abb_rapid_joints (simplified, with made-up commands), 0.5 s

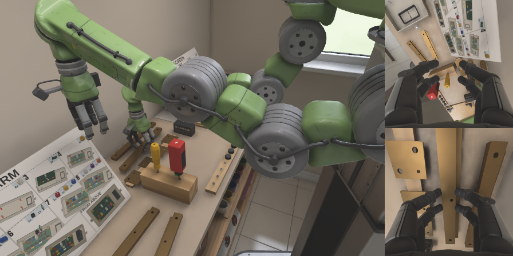R joints 14 24 50 13 33 -105 40, 610 -330 32, 0 0 -100, 93 -36 0, 22, tips 18 -20 146, 18 19 145, -18 19 146, -18 -19 146. L joints -21 59 44 12 114 155 -93, 635 -19 336, 0 0 -100, 66 -75 0, 39, tips 18 27 147, 18 -27 147, -18 -27 147, -18 27 147. Torso joints 777. Base. Camera 353 486 676, 4 -83 -56, -100 -3 -3
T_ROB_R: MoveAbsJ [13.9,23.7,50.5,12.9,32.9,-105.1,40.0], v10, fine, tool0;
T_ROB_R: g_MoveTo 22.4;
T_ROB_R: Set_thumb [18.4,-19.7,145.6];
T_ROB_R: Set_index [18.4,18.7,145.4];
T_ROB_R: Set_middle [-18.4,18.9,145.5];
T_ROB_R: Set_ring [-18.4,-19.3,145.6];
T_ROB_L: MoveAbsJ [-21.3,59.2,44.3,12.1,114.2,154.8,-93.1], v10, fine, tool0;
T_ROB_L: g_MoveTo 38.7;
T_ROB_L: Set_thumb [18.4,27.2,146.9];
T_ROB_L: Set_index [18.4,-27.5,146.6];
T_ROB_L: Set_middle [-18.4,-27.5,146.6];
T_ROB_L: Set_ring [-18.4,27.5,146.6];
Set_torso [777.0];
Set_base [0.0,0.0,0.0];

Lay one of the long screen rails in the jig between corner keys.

T_ROB_R: MoveAbsJ [15.8,15.7,70.4,10.6,40.2,-119.1,45.3], v200, fine, tool0;
T_ROB_R: g_MoveTo 7.9;
T_ROB_R: Set_thumb [18.4,-5.9,140.5];
T_ROB_R: Set_index [18.4,-2.2,136.4];
T_ROB_R: Set_middle [-18.4,-3.0,136.6];
T_ROB_R: Set_ring [-18.4,3.4,136.6];
T_ROB_L: MoveAbsJ [-21.4,59.0,44.7,12.0,114.0,154.9,-93.2], v10, fine, tool0;
T_ROB_L: g_MoveTo 39.0;
T_ROB_L: Set_index [18.4,-27.9,147.0];
T_ROB_L: Set_middle [-18.4,-27.9,147.0];
T_ROB_L: Set_ring [-18.4,27.9,147.0];
Set_base [0.1,0.1,0.0];
